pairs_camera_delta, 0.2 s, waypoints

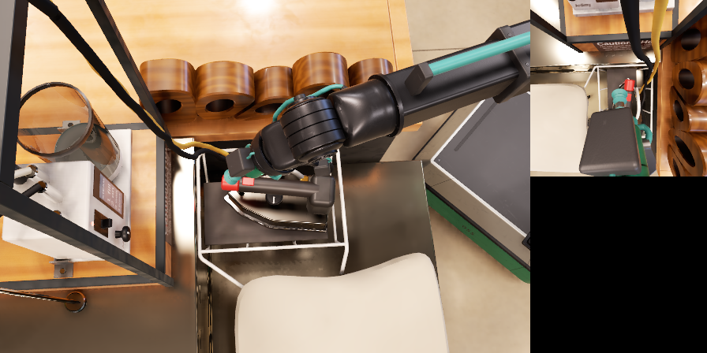R -52 1 809, -57 30 76, -23 -95 21, 40. Camera 951, -1 -28 -96

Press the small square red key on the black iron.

position x=+22 y=-6 z=+57 rotation rx=-3.5 ry=+3.6 rz=+3.2
